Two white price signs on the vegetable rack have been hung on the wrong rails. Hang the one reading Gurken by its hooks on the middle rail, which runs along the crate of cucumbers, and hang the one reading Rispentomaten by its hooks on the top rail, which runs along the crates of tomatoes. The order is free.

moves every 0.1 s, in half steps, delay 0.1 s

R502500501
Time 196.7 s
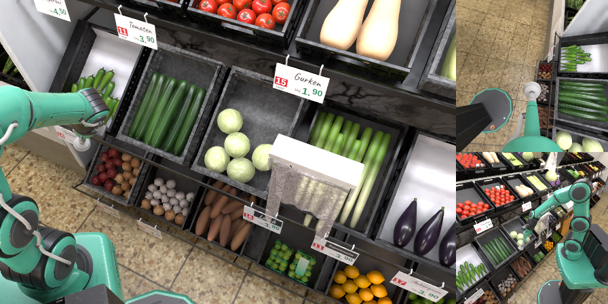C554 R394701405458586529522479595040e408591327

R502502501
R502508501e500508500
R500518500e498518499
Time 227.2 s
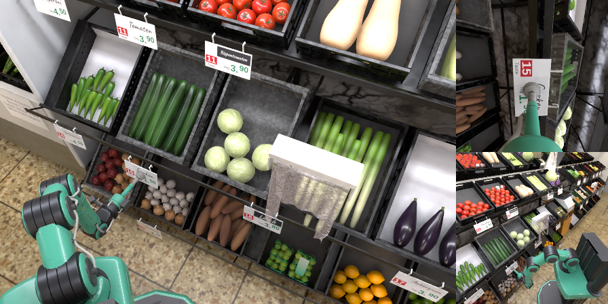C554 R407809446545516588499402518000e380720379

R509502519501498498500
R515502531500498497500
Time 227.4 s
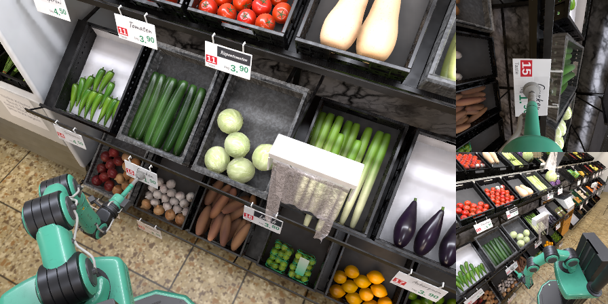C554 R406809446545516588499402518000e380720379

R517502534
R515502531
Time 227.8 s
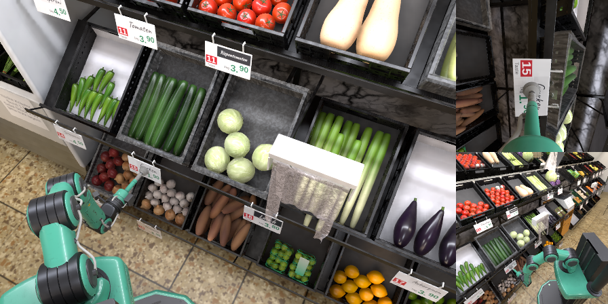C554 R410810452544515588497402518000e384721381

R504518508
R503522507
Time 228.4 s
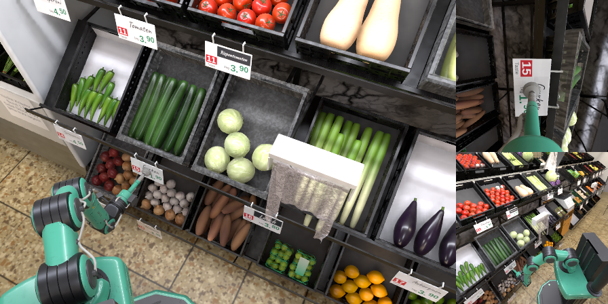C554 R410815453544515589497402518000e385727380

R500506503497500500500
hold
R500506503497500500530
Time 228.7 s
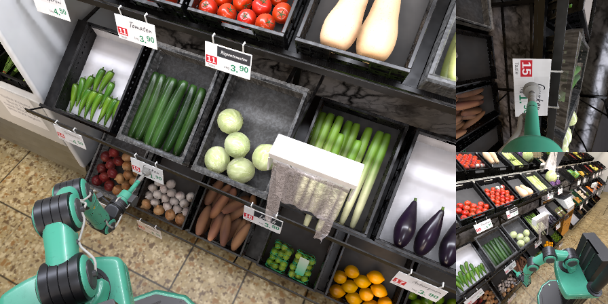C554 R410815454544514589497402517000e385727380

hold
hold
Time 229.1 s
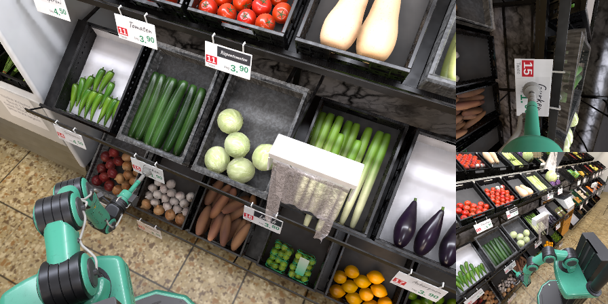C554 R411816454544516589498402518040e385727380

R490492476
R482488460497500500500
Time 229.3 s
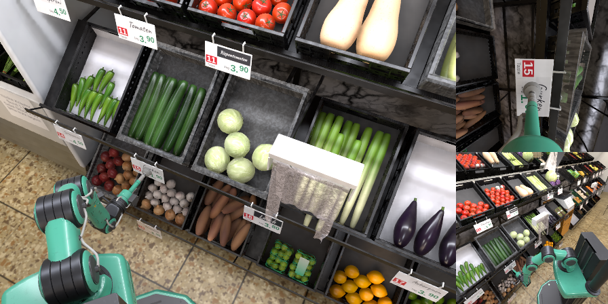C554 R410816454544516589498402519040e385727380

R474484447488500506500
R472478443480500510500
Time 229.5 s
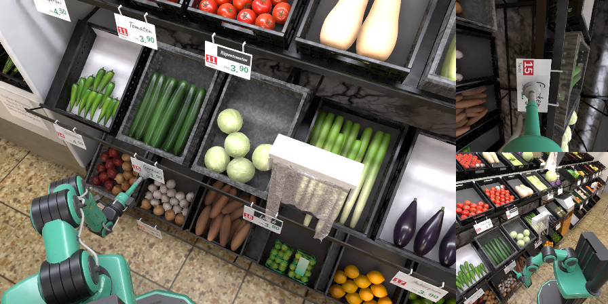C554 R408815449543517588498402520040e383725379

R477476446473500513500
R482476453469502515500
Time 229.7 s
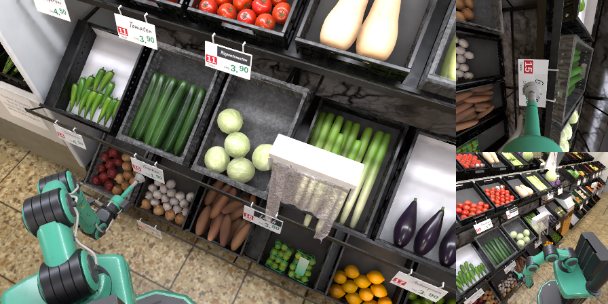C554 R404812443542526587502404528040e379717378

R485476459467502515500
R484476461467500515500
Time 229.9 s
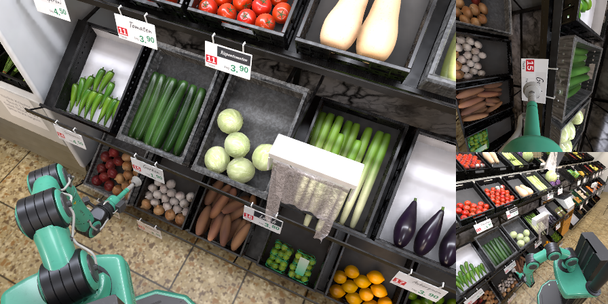C554 R403810438541538583508408539040e377707378

R484478461469500515500
R486480465473500513500
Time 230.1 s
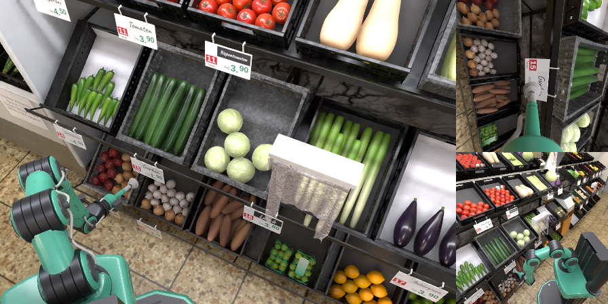C554 R401808435538550578512414549040e377696377

R490484473479502509500
R493488483485502507500
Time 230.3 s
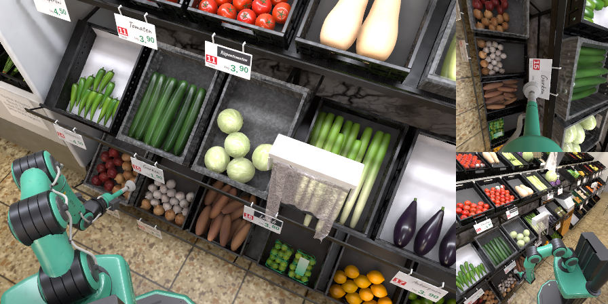C554 R399806431536558573516419556040e378688375

R497494490492500504500
R501498496496500502500
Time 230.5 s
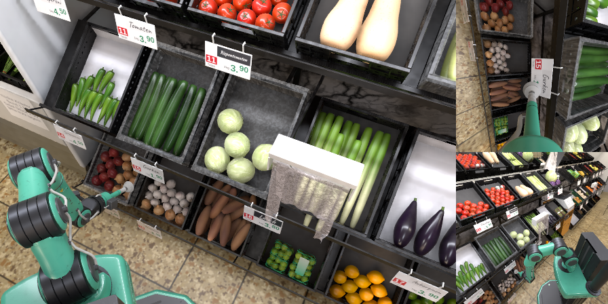C554 R398805430535562570518422560040e378683374

hold
hold
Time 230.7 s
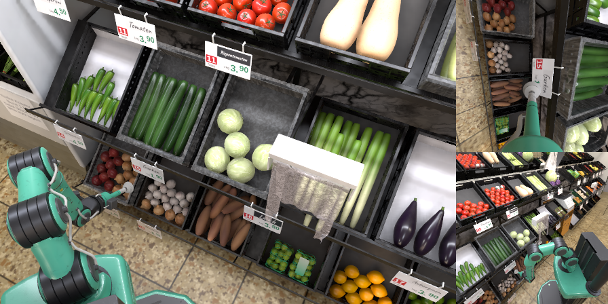C554 R398805429535563570518423561040e378682374

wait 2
R501498498
R502498497
hold
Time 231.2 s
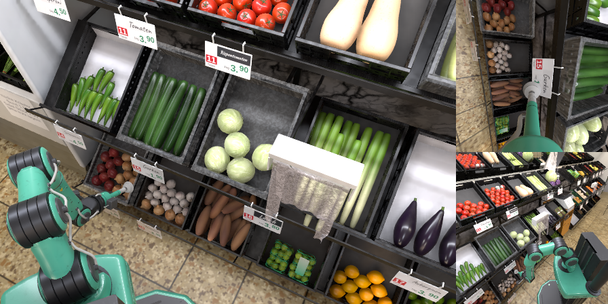C554 R398805429535563570518423561040e378682374

hold
hold
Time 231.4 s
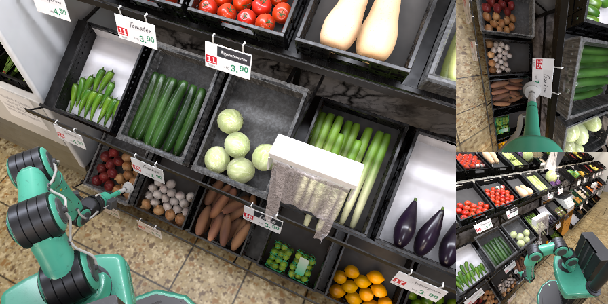C554 R398805429535563570519423561040e378682373

hold
hold
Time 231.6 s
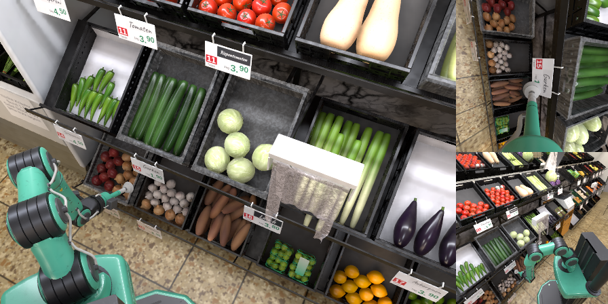C554 R398804429535563570518423561040e378682374

hold
hold
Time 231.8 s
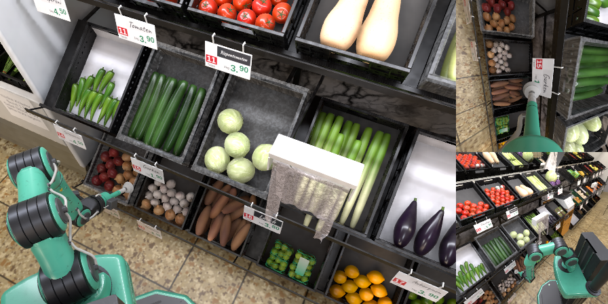C554 R398804429535563570518423561040e378682374

hold
hold
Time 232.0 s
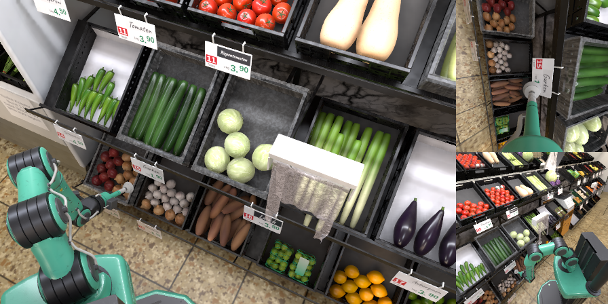C554 R398805429535563570518423561040e378682374

hold
hold
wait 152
done
